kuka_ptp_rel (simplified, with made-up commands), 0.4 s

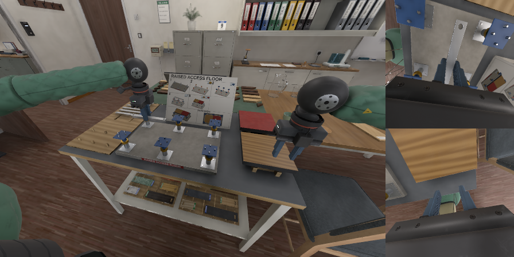R joints 101 62 -87 139 -77 94 -100, 499 -220 123, 0 0 -100, -3 -100 0, 42. L joints 105 68 -93 124 99 -96 -36, 617 346 128, 0 1 -100, 100 -3 0, 17. Torso joints 519. Base. Camera 145 19 453, 78 17 -60, 21 -98 0

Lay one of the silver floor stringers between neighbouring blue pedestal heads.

L: PTP_REL {A1 0.45, A2 -6.25, A3 0.65, A4 6.43, A5 2.04, A6 1.89, A7 12.58}
L: GRIP(7.6)
